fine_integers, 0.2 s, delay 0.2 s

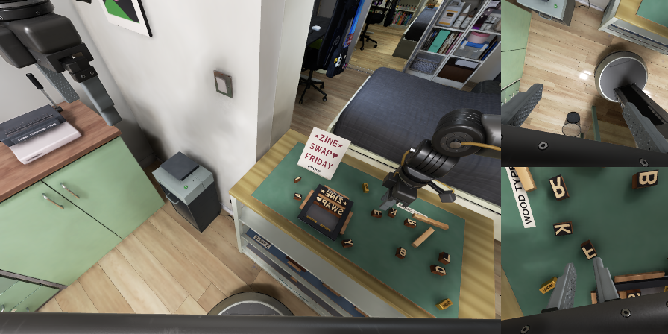R 446 -424 78, 0 1 -100, -86 51 1, 24. L 409 270 449, 0 0 -100, -52 -86 0, 110. Camera 127 1 633, 64 1 -77, 1 -100 0
44580,-42396,7808,-15549,27277,158,2449,40940,27019,44928,-30261,8401,-42,11000

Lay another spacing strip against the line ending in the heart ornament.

41974,-55191,7154,-16431,26762,99,2449,40969,27042,44923,-30258,8391,-39,11000
